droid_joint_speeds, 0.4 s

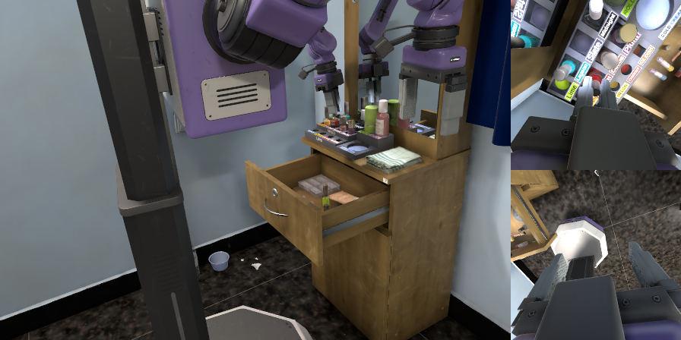R joints 154 47 26 135 -46 -69 77, 366 -214 919, 0 0 -100, 0 -100 0, 94. L joints 122 34 0 85 0 -38 -74, 527 405 757, 10 -18 -98, -88 -48 0, 13. Torso joints 699. Base. Camera -116 -764 1159, 26 87 -41, 94 -33 -9

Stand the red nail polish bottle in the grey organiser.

[0.00, 0.00, 0.00, 0.00, 0.00, 0.00, 0.00, 0.00, -0.08, 0.01, 0.04, -0.04, 0.00, 0.03, -0.02, 1.00, 0.000, 0.000, 0.000, 0.000]
